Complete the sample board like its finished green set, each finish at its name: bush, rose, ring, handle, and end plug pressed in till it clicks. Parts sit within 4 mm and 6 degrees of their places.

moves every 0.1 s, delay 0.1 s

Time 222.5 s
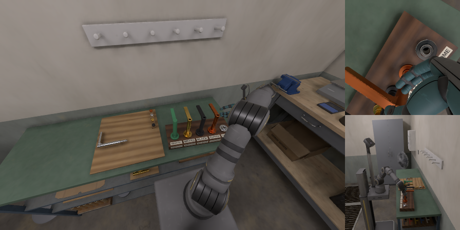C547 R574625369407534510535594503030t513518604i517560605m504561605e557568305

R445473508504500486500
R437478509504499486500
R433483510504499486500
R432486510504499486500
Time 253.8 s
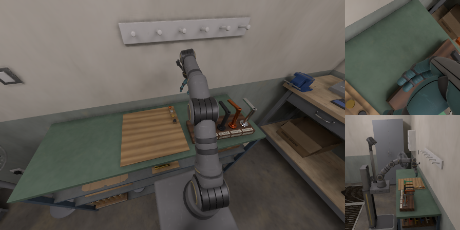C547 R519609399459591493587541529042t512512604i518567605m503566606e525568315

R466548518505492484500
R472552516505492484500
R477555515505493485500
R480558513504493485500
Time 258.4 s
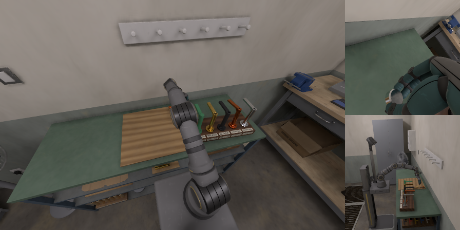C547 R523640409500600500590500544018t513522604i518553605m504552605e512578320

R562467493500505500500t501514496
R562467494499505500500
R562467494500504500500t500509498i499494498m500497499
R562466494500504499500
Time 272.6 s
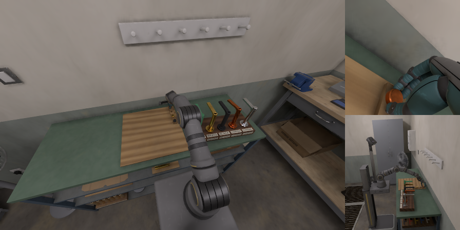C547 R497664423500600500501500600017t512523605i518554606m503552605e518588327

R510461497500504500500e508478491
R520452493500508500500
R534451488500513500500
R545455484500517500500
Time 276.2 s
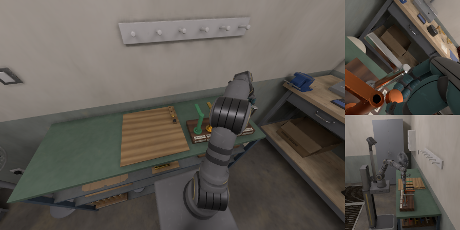C548 R606612375501600498599499517017t513523605i518554606m503552605e539553303

R495503509497500497500
R495503509496500497500
R496503507
R498504505
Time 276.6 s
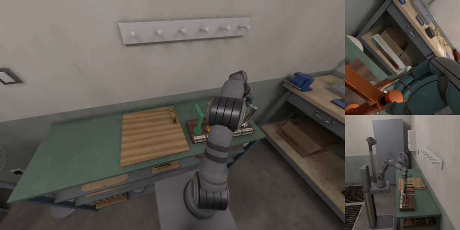C548 R605613378505600494598496517017t513523605i518554606m503552605e538554306

R499504502
R500505500
R500506500
R500506500
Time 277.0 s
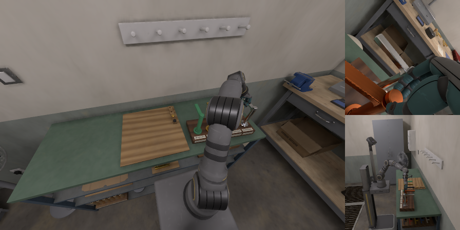C548 R604615378505600493598496517017t513523605i518554606m503552605e538555307

R500506500
R500506500
R501505499
R501504499
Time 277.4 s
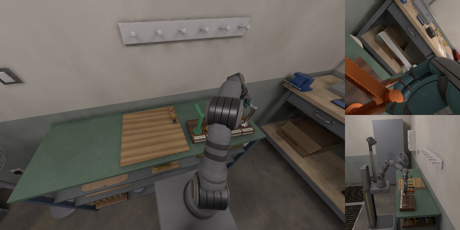C548 R604616378505600493598496517017t512523605i518554606m503552605e538555308

R501504500
R500504500
R500503499
R502503496501500501500
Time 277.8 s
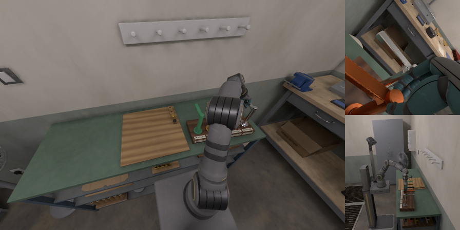C547 R605620375505600493598496517017t512523605i518554606m503552605e538559305

R504502493502500502500
R505501491503500503500
R505501491503500503500
R505500490503500503500
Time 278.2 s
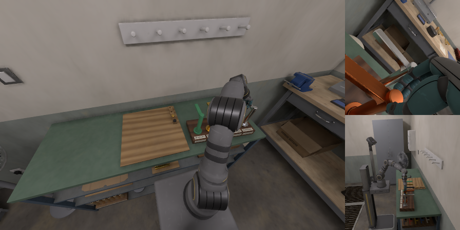C547 R606620373503600496598497517017t512523605i518554606m503552605e538558303

R504499492503500502500
R503498495
R501498498501501501500
R500497499500503500500
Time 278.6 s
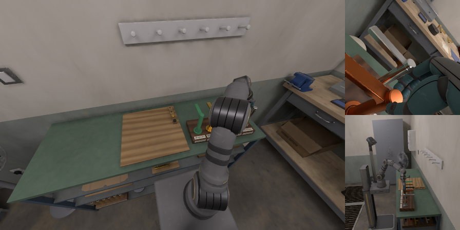C548 R607616374501600499599499517017t512523605i518554606m503552606e539553303

R500497499500505500500
R500497500500507500500
R500497500500506500500
hold
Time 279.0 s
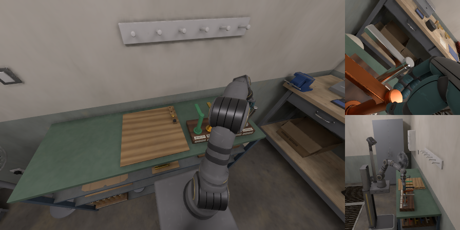C548 R607616373501600499599500512017t512523605i518554606m503552606e538553303

hold
hold
R501499499500502500500t501513496i500490497m500496498
R501500499t500505499i500496499m500499499
R501500499500502500500t500499500i500501500m500501500
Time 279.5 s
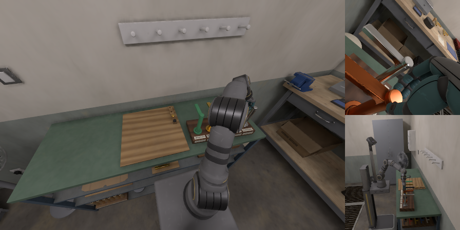C548 R607616373501600499600499509017t512523605i518554606m503552606e538553304

R500501499t500499500i499502500m500502500
R500500500t500498500i499502500m500502500
R500498500t500498500i500502500m500503500
R500493500t500495500i500505500m500507500
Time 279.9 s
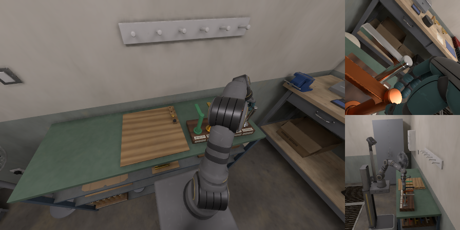C548 R607616373501600499600499507022t512521605i518556606m503554606e538554305

R499488500t500491500i500510500m500511500
R496479501i500509499m501510499
R490473502t500495499
R476477506500498500500m501503500
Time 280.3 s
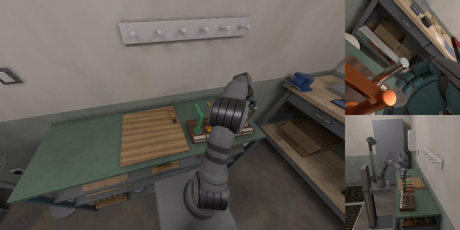C548 R607613373501600499600499507038t512513605i518565606m503564605e538553304

R460487509500496500500
R446496512500494500500
R438501514500493500500
R434502514500493500500t500501500
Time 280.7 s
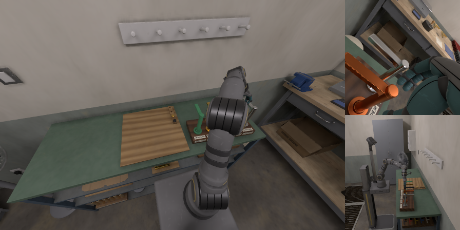C548 R596607376501600499599499511043t512511604i518567605m504567605e535551301

R432502513500493501500
R432502510500493501500
R431502509500493501500
R431501506500493500500
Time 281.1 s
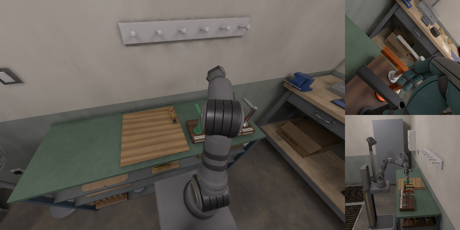C547 R574612377501600500598499519042t512512604i518567605m504567605e530553294

R431501504500494500500
R431500502500494501500
R431501500499493501500
R432505500499493501500
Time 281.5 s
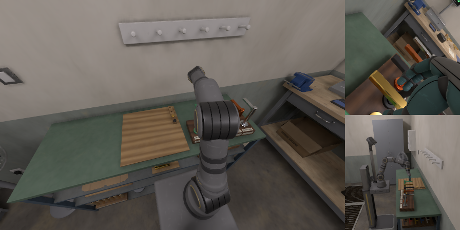C547 R551612379501600500597499526042t512512604i518567605m504567605e526552292

R434512502500492500500
R438523504500492500500
R443533507500492501500e485509514
R451544510500492501500e485512519
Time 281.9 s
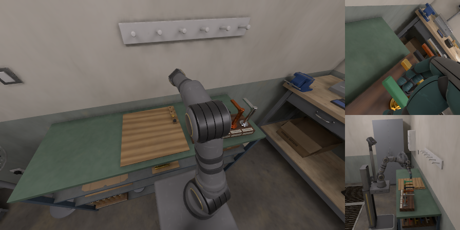C547 R529615379501600500594499534042t512512604i518567605m504567605e521553293

R460552512500492501500
R467557513500493501500
R472560513500493501500
R477559513501494501500
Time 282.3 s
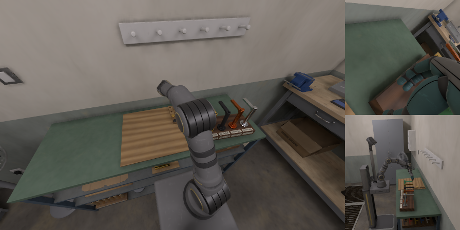C547 R514632383500600500591500542042t512512604i518567605m504567605e516558300

R482556511501495500500
R488546507501496500500
R493535504
R498521502500499501500
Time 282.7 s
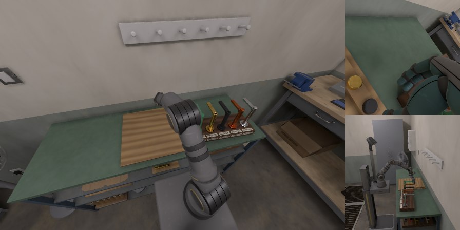C547 R507650387501600500588500548042t512512604i518567605m504567605e510566307

hold
hold
hold
hold
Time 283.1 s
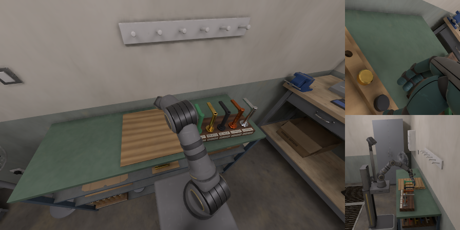C547 R506656387500600500587500549042t512512604i518567605m504567605e508568309

R501508500t500505500i500495500m500495500
R501516500
R501521500i500495500m500495500
R501520501t500504500i500495500m500495500
R501516500i500495500m500495500
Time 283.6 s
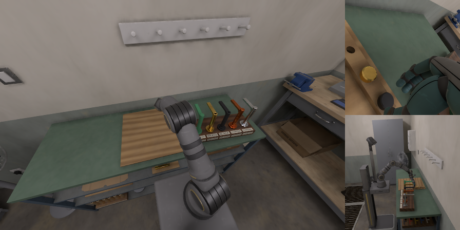C547 R506660387500600500587500549033t512516604i518562605m504562605e507569310

R500512501t500503500i500495500m500495500
R500507500t500503500i500495500m500495500
Rt500503500i500495500m500495500
Rt500504500i500495500m500495500
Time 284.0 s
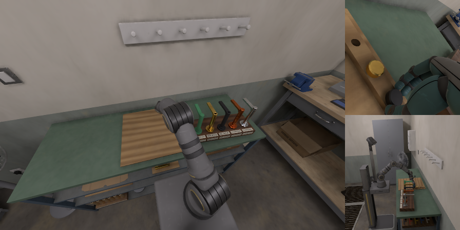C547 R506664387500600500587500549024t512520604i518556605m504556605e506572312

Rt500504500i500500499m500495500
Ri500497499m500498499
Rt501507498i500494498m500497498
Rt501507498
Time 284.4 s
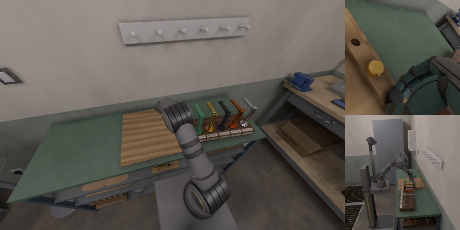C547 R506664387500600500587500549020t513522605i518555605m504554606e506572312

R500498500t501509498i499492498m500494498
R500489500t501510498i499491498
R501477500t501511498i499491498
R505461498500501500500t501513497i500491498m500495498
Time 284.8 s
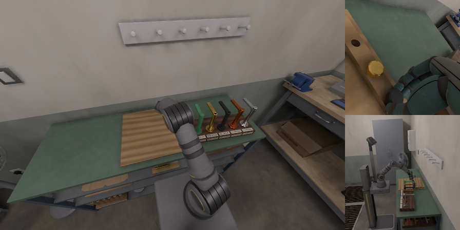C547 R506663387500600500587500549018t513522604i518554605m504553605e506571311

R511449496500502500500t501512497i500492498m500496499
R519443492500504500500
R526442489499506500500m500496498
R530442487499507500500t501514496i499491497m500495498
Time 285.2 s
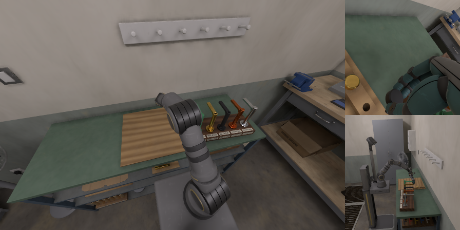C547 R510647385500600500589500546018t513522604i518554605m503553606e510564306

R532443486499508500500t501516496i499490497
R532443485499508500500t501516495i499489496
R533444485499508500500
R538448487499508499500
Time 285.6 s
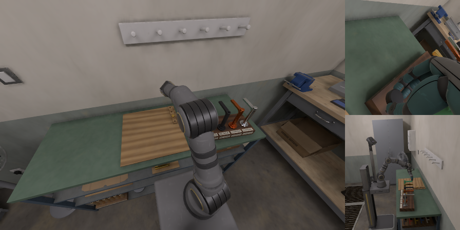C547 R520628381499600500592501539018t512523604i518553605m503553605e517556298

R545453489499508499500
R553464492499507499500
R559475495499506500500
R563485495499505500500t501511497i499493498m500496498
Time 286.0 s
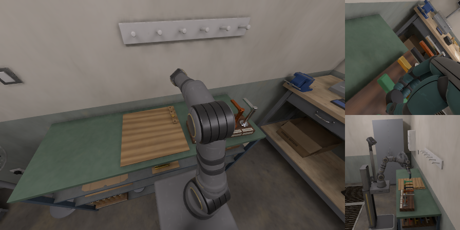C547 R535613377500600499595500530018t512523604i518553605m503553605e523552291

R565490494500505500500
R566495491500505499500
R566497489501505499500
R566499487500505499500
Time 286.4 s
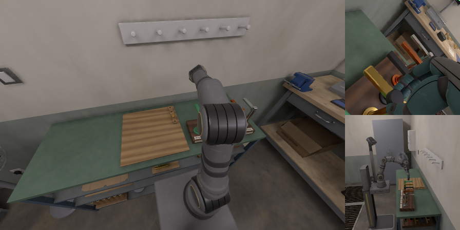C547 R557610375500600499597501525018t512522604i517554605m503552605e528551289

R565500486500505500500
R562502486500505500500
R555506487500505500500
R539513490t501512497i500492498m501496499
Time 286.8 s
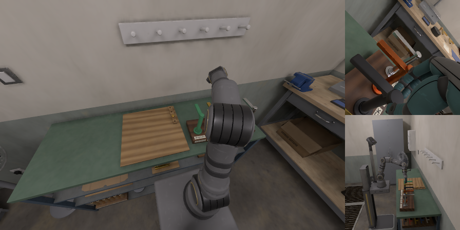C548 R578606373500600499598501520018t512522604i517554605m503552605e532547291

R523517494
R510514498
hold
R501503500
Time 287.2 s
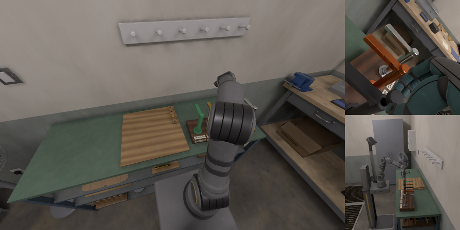C548 R585611371500600499598501517018t512522604i518554606m504553606e533547292

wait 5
R499500501
hold
hold
hold
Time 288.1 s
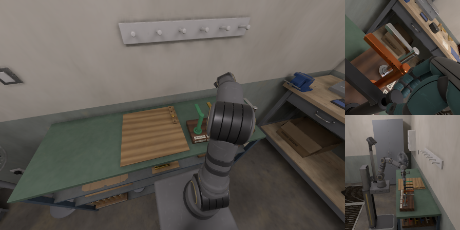C548 R585612371500600499598500517018t512522604i518554606m504553606e533547292

R501503501502500499500
R502507501504500498500
R501508500
R501507500
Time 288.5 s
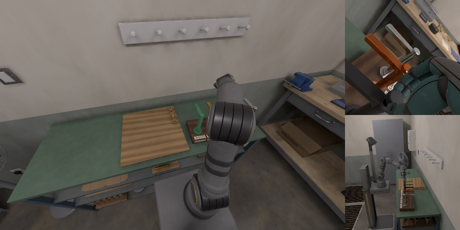C548 R586613371501600501598499517018t512522604i518554606m504553606e533547292

R500506500501500499500
R500506500
R500506500
R500506500
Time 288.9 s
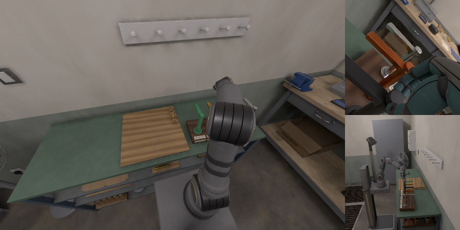C548 R586615371502600503598497517018t512522604i518554606m504553606e533547292

R500506500
R500505500
R500504501
R500505501t502513496i499491497
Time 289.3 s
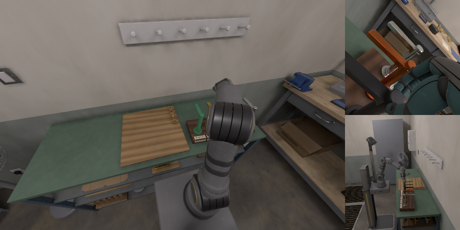C547 R586621368502600503598497517018t512522604i518554606m504553606e533551290

Rt502515496i499490497m500495498
Rt502516495i499489496
R501501499499500500500
R501499498498500500500
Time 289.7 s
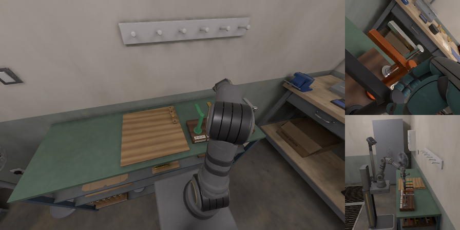C547 R586621368502600503598497517018t512523604i517553605m503552605e533551290

R501498498
hold
R500497499499502500500t501511498i500493498m500496499
R500497499499503500500
